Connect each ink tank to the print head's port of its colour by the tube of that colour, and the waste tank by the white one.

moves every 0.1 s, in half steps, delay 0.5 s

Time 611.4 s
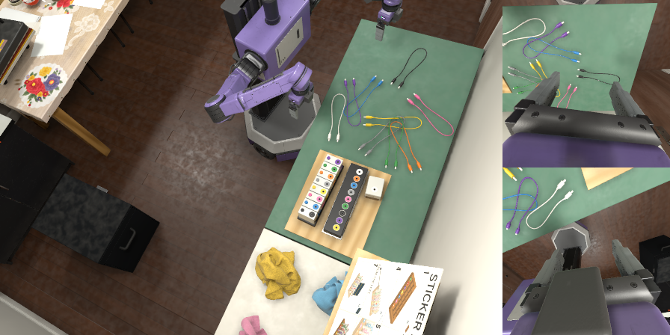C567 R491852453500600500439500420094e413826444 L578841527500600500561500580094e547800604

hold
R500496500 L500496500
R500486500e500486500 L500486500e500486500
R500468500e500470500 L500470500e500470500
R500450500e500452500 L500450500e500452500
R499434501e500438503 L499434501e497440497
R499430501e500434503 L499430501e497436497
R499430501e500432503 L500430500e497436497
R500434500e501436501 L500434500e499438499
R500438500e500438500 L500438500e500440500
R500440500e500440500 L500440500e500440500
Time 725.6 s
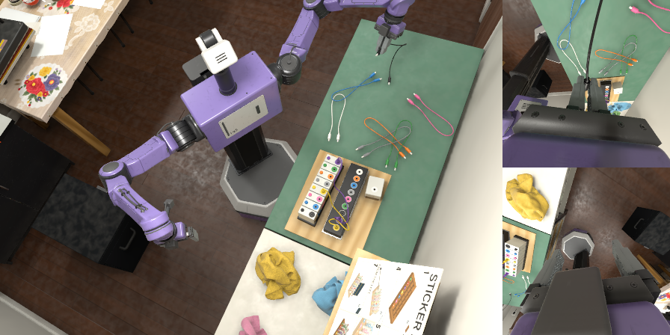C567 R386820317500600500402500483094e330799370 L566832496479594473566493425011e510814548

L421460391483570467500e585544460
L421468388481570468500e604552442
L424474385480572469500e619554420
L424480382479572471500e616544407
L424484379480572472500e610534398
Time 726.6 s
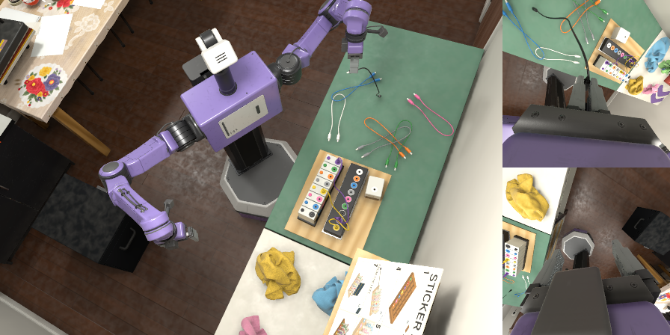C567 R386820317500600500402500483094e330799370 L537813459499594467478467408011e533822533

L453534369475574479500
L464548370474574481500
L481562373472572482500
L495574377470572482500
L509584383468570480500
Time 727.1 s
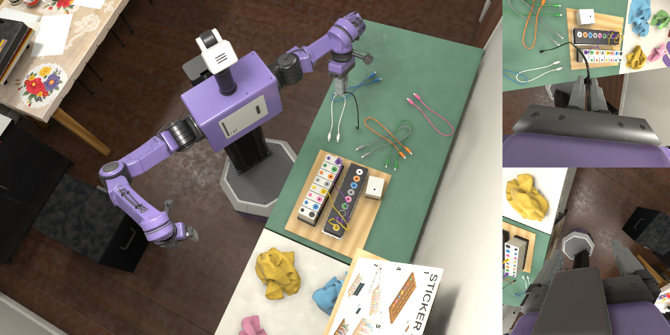C567 R386820317500600500402500483094e330799370 L523813434496589454431464437011e545822517

L520594389467570482500
L530600396465570483500
L539606401464568484500
L546612406462568486500
L552616409459566488500
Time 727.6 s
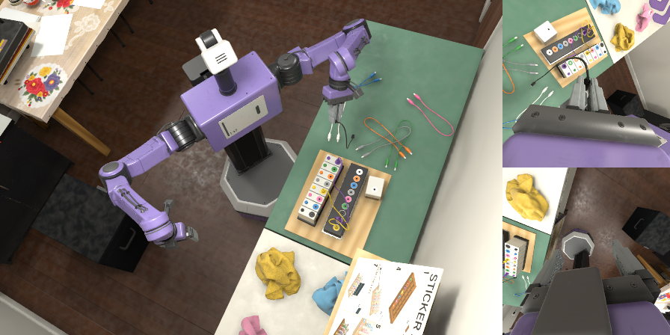C567 R386820317500600500402500483094e330799370 L519822413485583446408467476011e548822510

L556622410458566493500
L560624412455564495500e520528436
L563628412453564500500e519536414
L563630412455562504500e517548389
L562632413456558508500
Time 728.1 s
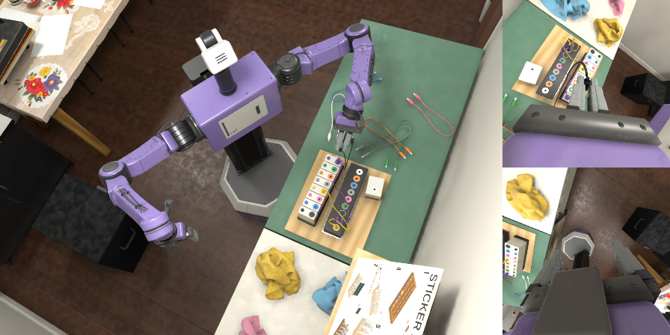C567 R386820317500600500402500483094e330799370 L526842392464571440407479530011e550826506

L553634419461552511500
L535632432470540512500
L516622447478528509500
L501600466
L494576481
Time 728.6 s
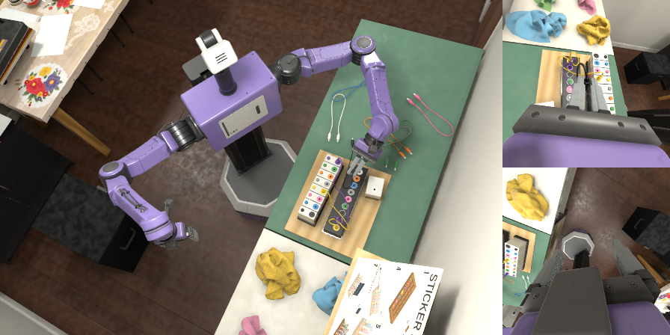C567 R386820317500600500402500483094e330799370 L535862378441556442426491566011e553833490

L493550490
L494532497
L499518499
hold
hold
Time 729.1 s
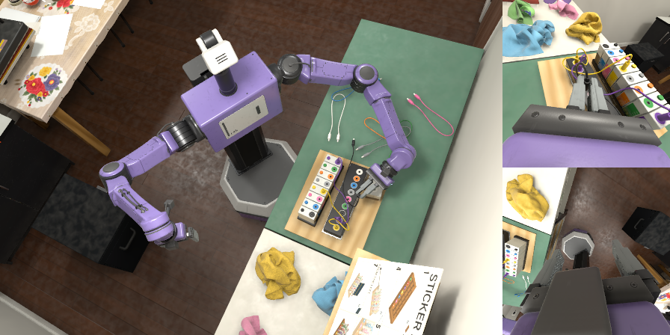C567 R386820317500600500402500483094e330799370 L540884366426543449443499582011e551844471

hold
L500500500499500501500
hold
hold
hold
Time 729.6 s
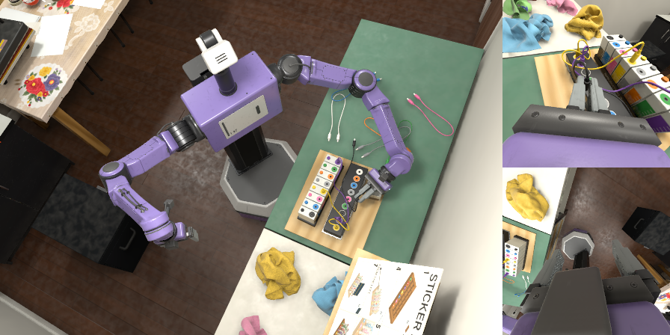C567 R386820317500600500402500483094e330799370 L539889366426543449443500582011e550846470

hold
L493494495
L483488491
L463486477497500503500
L442490464496500504500
L426494452494500505500
L423498449493500507500
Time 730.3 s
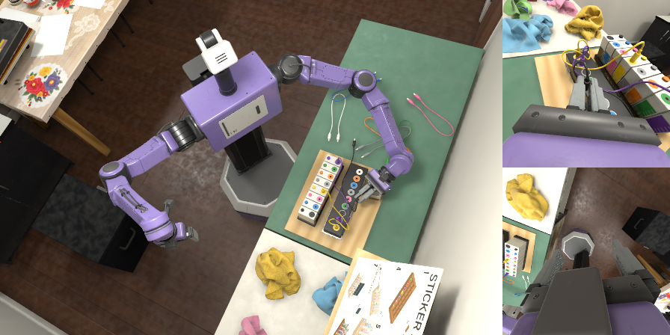C567 R386820317500600500402500483094e330799370 L539889366425542448443500582011e550846470

L439506461
L461514476
L482524489
L493528495
L499528499
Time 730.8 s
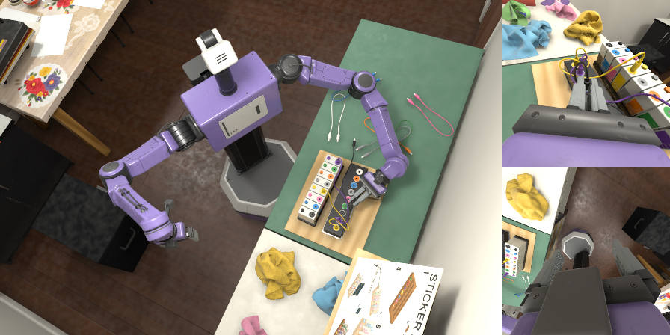C567 R386820317500600500402500483094e330799370 L531888360425540448443501582011e549847467

L500526500
L500520500
L500516500
L500514500
L500514500
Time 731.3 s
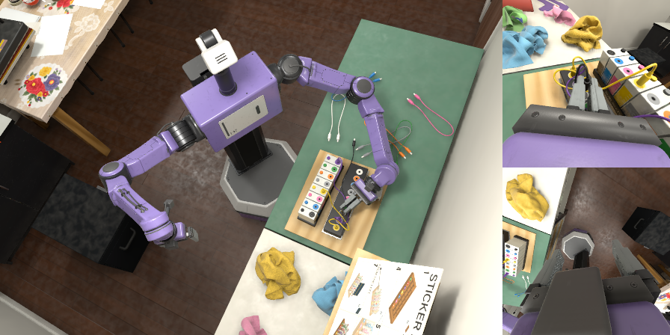C567 R386820317500600500402500483094e330799370 L525891356424537447443501582011e548850464

L500516500501500499500
L500516500
L500516500
hold
hold
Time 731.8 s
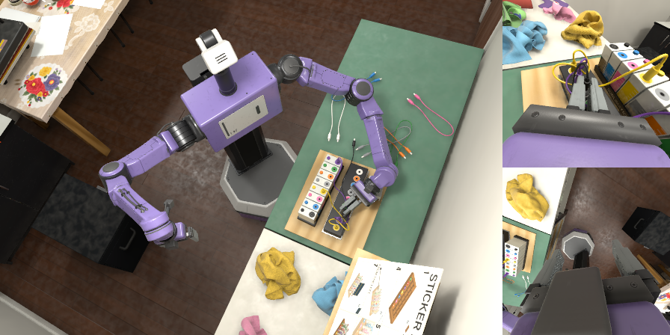C567 R386820317500600500402500483094e330799370 L525895356424537447443501582011e547851464

L500510500
hold
hold
L500520500502500496500
L500528500503500494500
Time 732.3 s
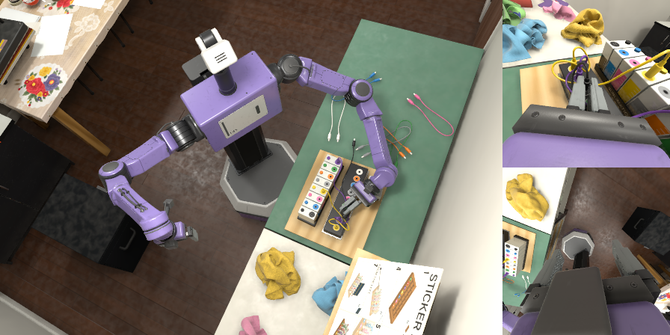C567 R386820317500600500402500483094e330799370 L525896356424537447443501582011e547852463

L499534499
L499536499506500495500
L499536499
hold
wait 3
L500526500
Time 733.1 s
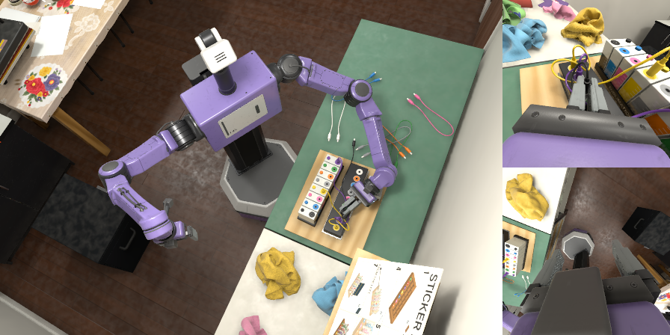C567 R386820318500600500402500483094e330799370 L525897356424537447443502582011e547852463

L500514500500500503500
L501504501498500504500
L501500501
L501496501497500506500
hold
hold
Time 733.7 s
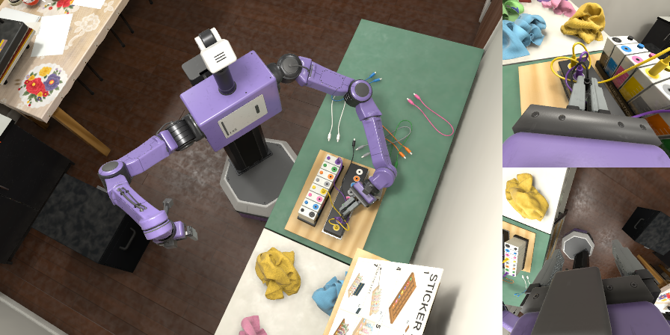C567 R386820318500600500402500483094e330799370 L524897356425540447443502582011e547852462

hold
L501496501497500506510
hold
hold
hold
L501500501
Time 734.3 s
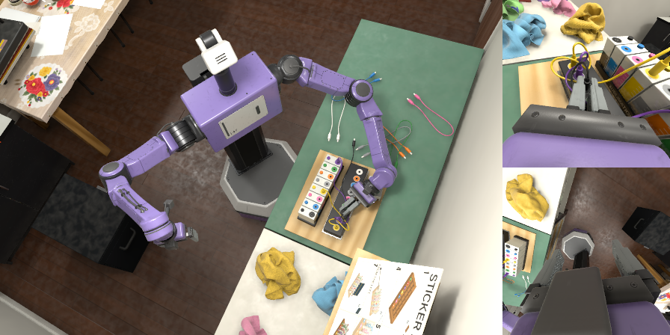C567 R386820317500600500402500483094e330799370 L525897356425540448443501582011e547852463

L512492508
L528482518
L541472527
L547466533
L540470529
L530476521
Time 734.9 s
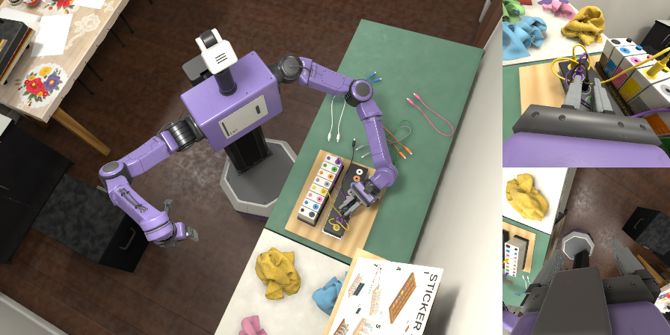C567 R386820317500600500402500483094e330799370 L525897356424538447443501582021e547852463

L516486512
hold
hold
L501500501
hold
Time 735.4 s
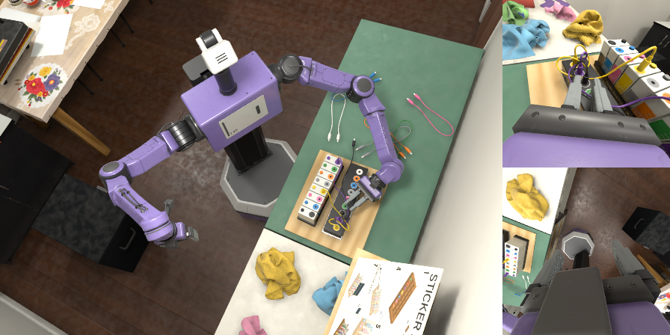C567 R386820317500600500402500483094e331799370 L532892361424537447443501582021e549849467

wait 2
L501472510500496500503
L503442521500488497500
L509416554505476493500
L513410591510464488500
L517432628519456480500
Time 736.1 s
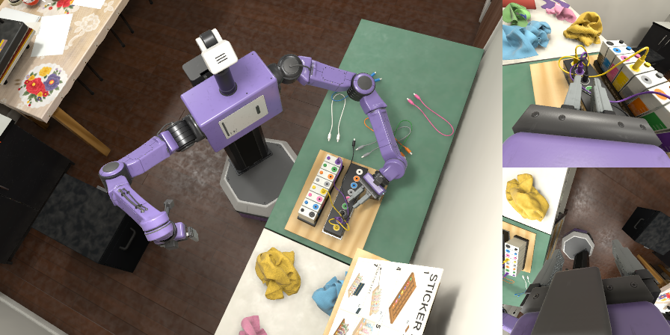C567 R386820317500600500402500483094e330799370 L533891362424537447443501582021e549849468

L519462651529452473500
L521494655540454466500
L519516648550460462500
L519530632555464460500
L519538621561468460500
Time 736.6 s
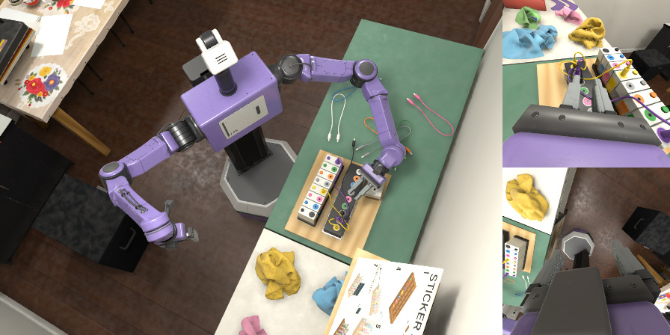C567 R386820317500600500402500483094e331799370 L535879372435544438432501573024e552840487

L520542610565470462500
L521544603569472463500
L521544597571474465500
L520546590574476465500
L519546586574476468500
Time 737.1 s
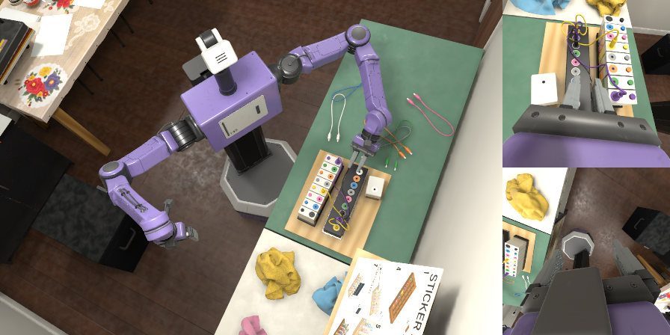C567 R386820317500600500402500483094e331799370 L539881401467576444414501551024e547829513

L517548580575478469500
L515548576578478472500
L513548570577478475500
L510550567577478478500
L507552564573480479500e519534412
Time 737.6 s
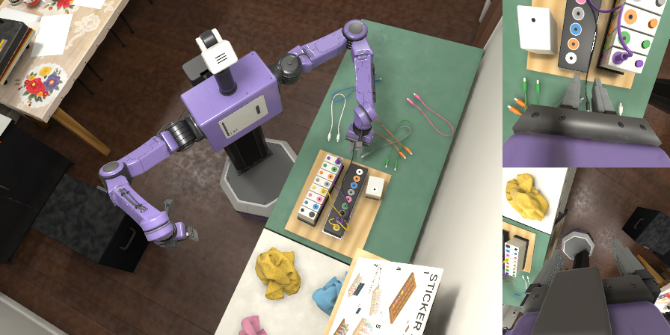C567 R386820317500600500402500483094e330799370 L541889417490597476408500539024e547829514

L505550553556484484500e513528434
L503544541539490489500
L502532528
L501522518
hold
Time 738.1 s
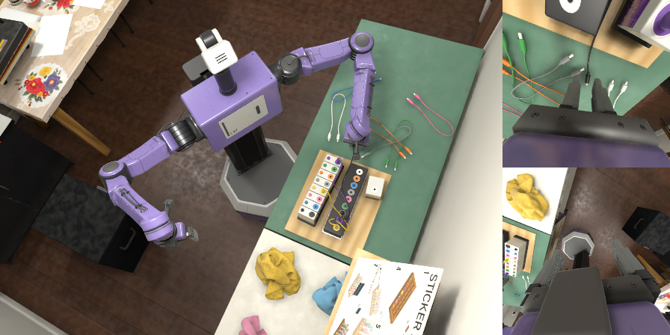C567 R386820317500600500402500483094e330799370 L544898430506597523403500526024e551833500

hold
hold
L500502500
hold
hold
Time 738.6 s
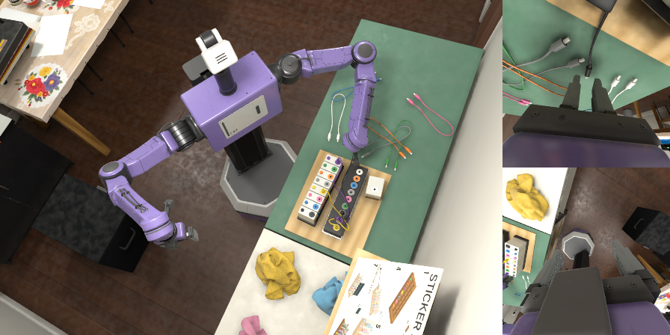C567 R386820317500600500402500483094e330799370 L544904436509591539402500521024e552836495

hold
L497516503500500500493
L494534503
L493546504
L491548502
L494538503
L496528501
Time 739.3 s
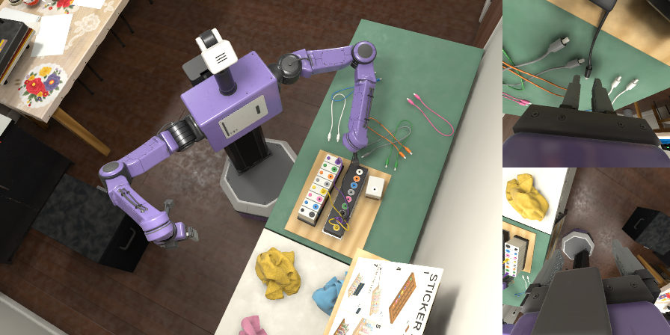C567 R386820317500600500402500483094e330799370 L544904436509591539402500522024e552836495

hold
L500508500500500500500
hold
hold
hold
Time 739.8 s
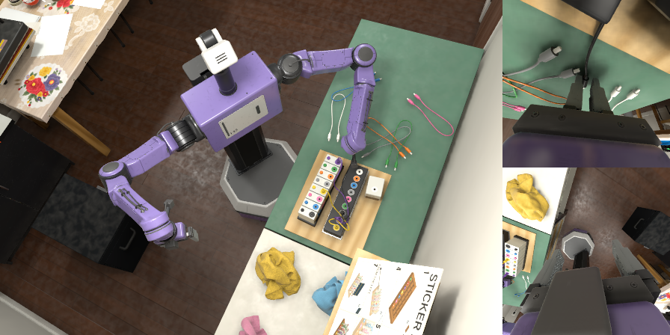C567 R386820317500600500402500483094e330799370 L543912436509591540402500522017e552838494

L500502500500500500483
hold
hold
hold
hold
hold
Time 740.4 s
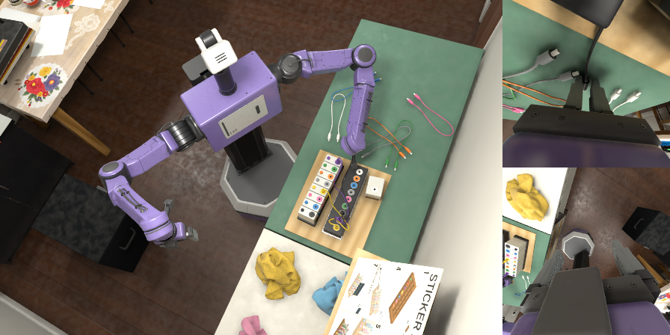C567 R386820317500600500402500483094e330799370 L543913436509591540402500522017e552838494

L501474499
L501440499
L498396491496498501500
L492362486493494501500
L484344474484488504500
L479336462477484505500e498464513
L474334451470478506500e500470508
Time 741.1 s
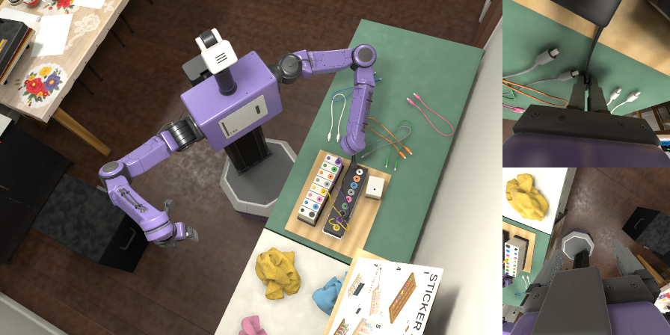C567 R386820317500600500402500483094e330799370 L543910436509591540402500522011e552837494

L470334444467476506500
L469334439464474506500
L466336433463474504500
L463338428462474503500
L458342419462474500500
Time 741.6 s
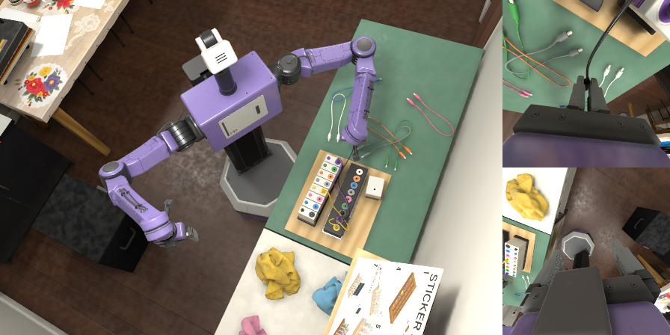C567 R386820317500600500402500483094e330799370 L541883431505595530401501515011e552830497

L453350410462474500500
L447356402462474497500
L441366391462474497500
L435374383462474494500
L432384375462476494500
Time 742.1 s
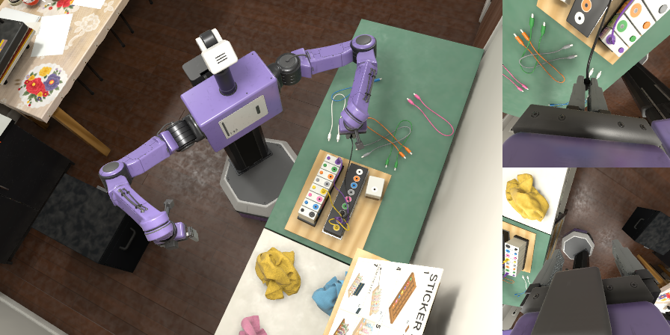C567 R386820317500600500402500483094e330799370 L535853419500600508400500498011e553824493

L428394368461476493500
L422404362462476491500
L420414357462474491500
L414428354462474489500
L411442351462474489500
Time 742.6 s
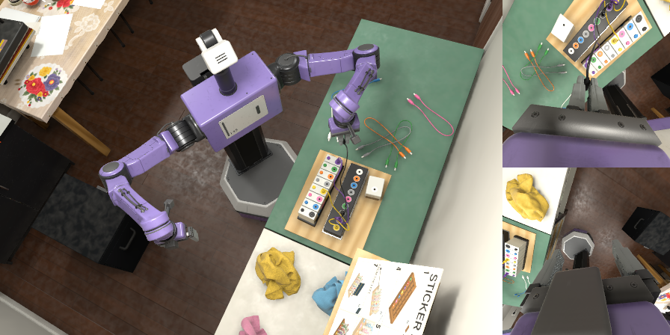C567 R386820317500600500402500483094e330799370 L524828399504599484402501481011e552816474

L407460349462474486500
L404476349462474486500e413492379
L403500353462474483500
L401524360462474483500
L403558383464474482500
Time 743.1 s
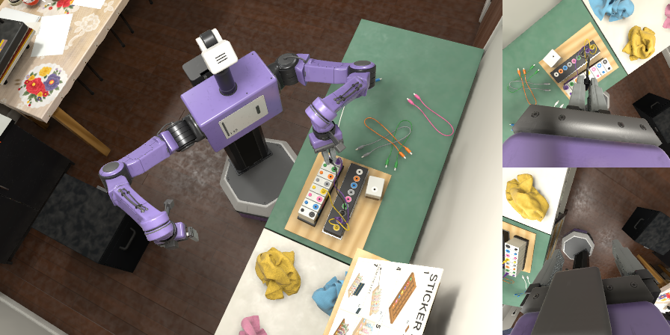C567 R386820317500600500402500483094e330799370 L510813373514592464406501466011e543808451

L407588414465476480500
L421616461466476477500
L439634505466476477500
L458644546468476477500
L476646574470476479500
